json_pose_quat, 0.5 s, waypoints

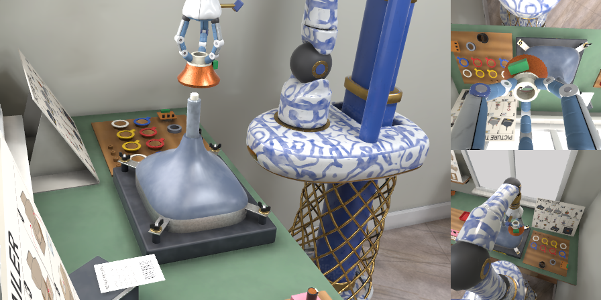R 392 30 343, -1 0 -100, 48 88 0, 34, tips 0 -25 146, 21 13 146, -22 13 146. Base. Camera 819 1152 711, -37 -81 -46, -92 38 8
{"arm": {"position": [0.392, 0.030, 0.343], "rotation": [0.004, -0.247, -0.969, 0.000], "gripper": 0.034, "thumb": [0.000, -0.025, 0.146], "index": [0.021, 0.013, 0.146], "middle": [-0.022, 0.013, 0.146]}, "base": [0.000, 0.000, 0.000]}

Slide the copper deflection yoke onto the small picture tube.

{"arm": {"position": [0.438, 0.133, 0.379], "rotation": [0.006, -0.386, -0.923, -0.002], "gripper": 0.020, "thumb": [0.000, 0.001, 0.132], "index": [-0.009, -0.005, 0.125], "middle": [0.009, -0.006, 0.125]}, "base": [0.000, 0.000, 0.001]}
